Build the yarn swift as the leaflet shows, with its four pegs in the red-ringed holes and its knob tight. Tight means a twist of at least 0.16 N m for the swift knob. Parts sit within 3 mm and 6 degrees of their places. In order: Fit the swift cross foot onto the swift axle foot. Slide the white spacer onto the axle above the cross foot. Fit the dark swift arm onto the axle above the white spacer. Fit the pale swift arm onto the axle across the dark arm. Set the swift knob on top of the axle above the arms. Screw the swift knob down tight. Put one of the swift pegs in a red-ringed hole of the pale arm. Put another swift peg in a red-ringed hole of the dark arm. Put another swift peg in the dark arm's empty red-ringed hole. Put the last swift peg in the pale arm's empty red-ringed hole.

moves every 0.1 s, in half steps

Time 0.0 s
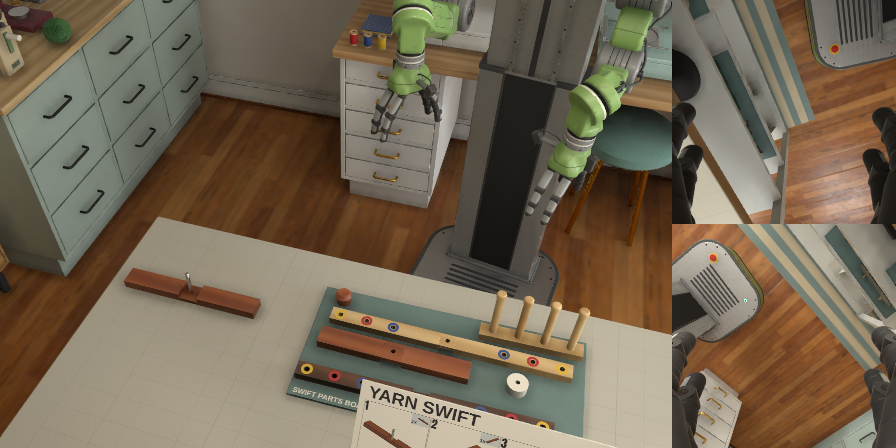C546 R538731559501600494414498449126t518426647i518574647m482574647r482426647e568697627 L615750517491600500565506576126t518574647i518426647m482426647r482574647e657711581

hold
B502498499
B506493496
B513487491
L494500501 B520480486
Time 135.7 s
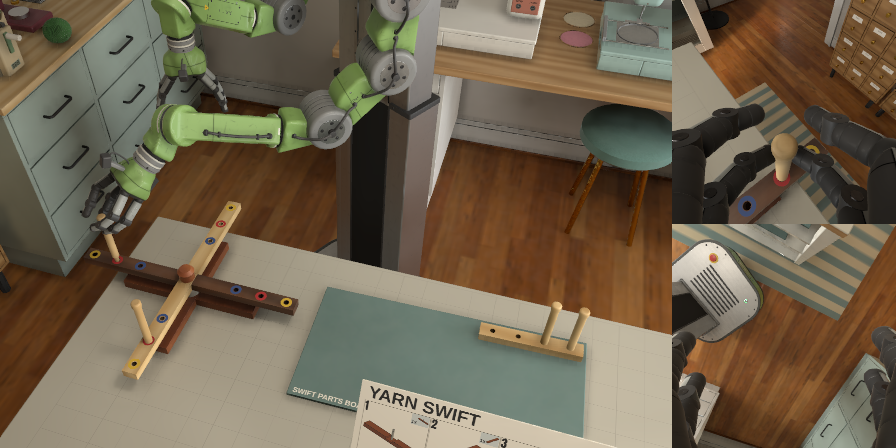C546 R414731577499600494401498483126t518426647i518574647m482574647r482426647e466699627 L379739491434562457445500583029t518522647i518478647m482487648r482513648e493715538

hold
L501504496
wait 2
L500510497502500501500
L501516498
L503520497
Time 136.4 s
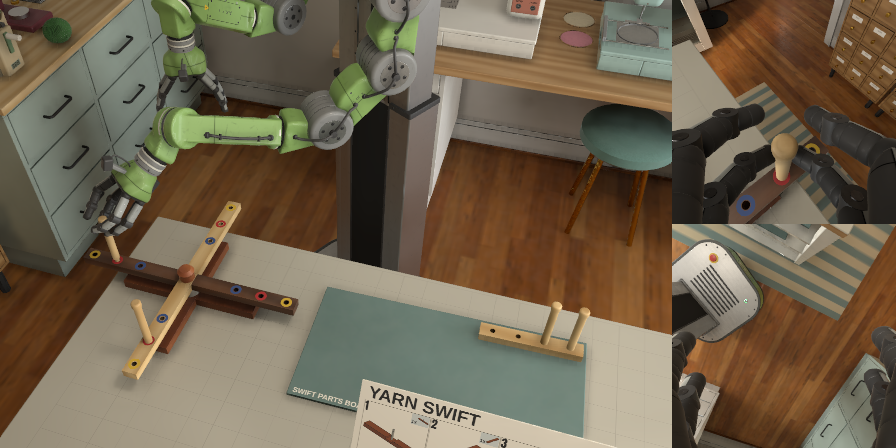C546 R414731577499600494401498483126t518426647i518574647m482574647r482426647e466699627 L380741491434562457445499583029t518522647i518478647m482487648r482513648e494716539

L500516497
L500512497
L500506497
hold
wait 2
Lm500491500r500509500
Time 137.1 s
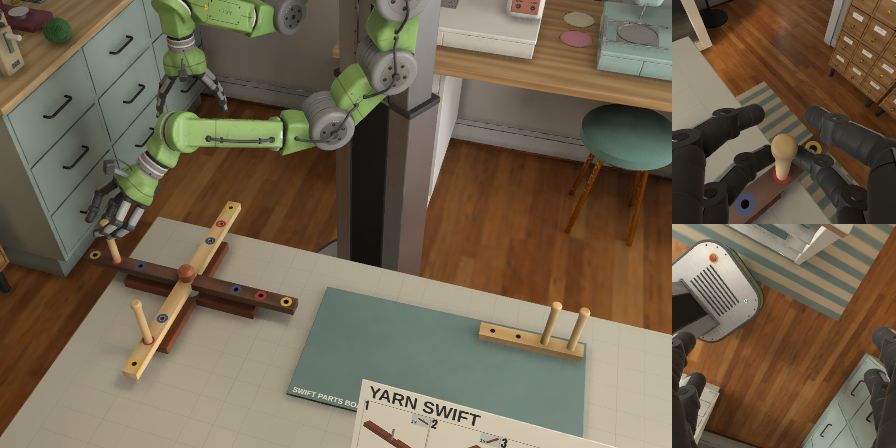C546 R414731577499600494401498483126t518426647i518574647m482574647r482426647e466699627 L380743491434562457445499583029t518522647i518478647m482487648r482513648e494716539

Lm500493499r500507499
hold
Lm500492500r500508500
Lm500495500r500504500
Lm500497500
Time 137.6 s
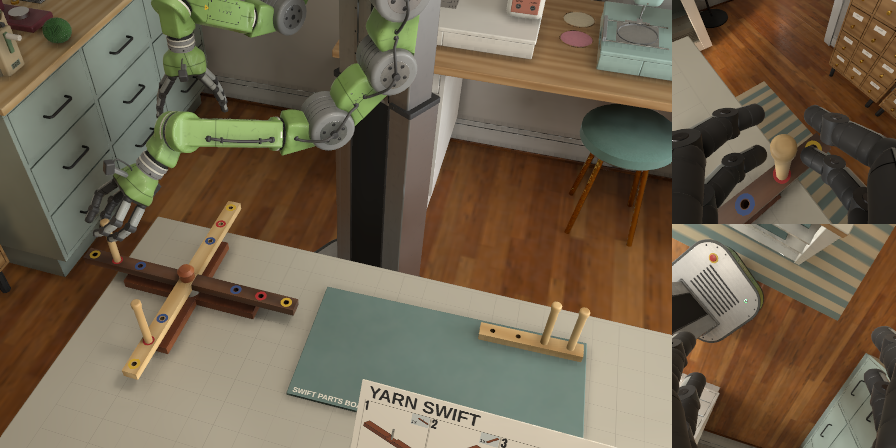C546 R414731577499600494401498483126t518426647i518574647m482574647r482426647e466699627 L380743491434562457445499583029t518522647i518478647m482478647r482523648e494716539

Lr500500499
hold
hold
Lm500500499
hold
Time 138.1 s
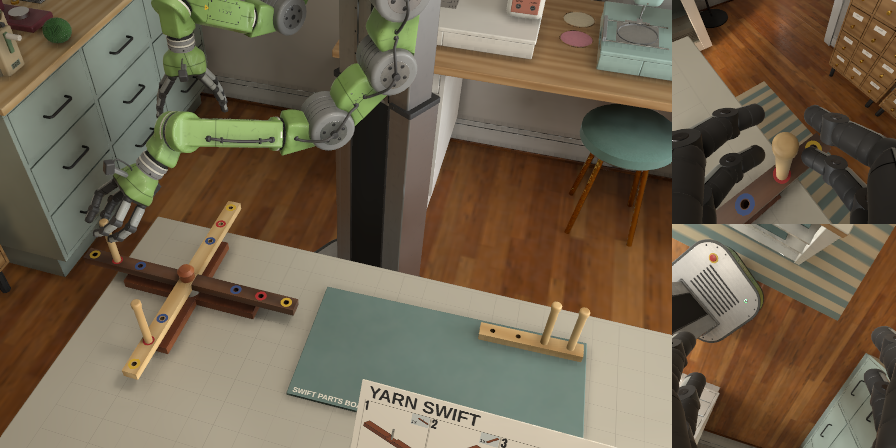C546 R414731577499600494401498483126t518426647i518574647m482574647r482426647e466699627 L380743491434562457445499583029t518522647i518478647m482477647r482523647e494716539

L507494501
L521478510
L535466511
L546464504503496500500
L559464482507492501500
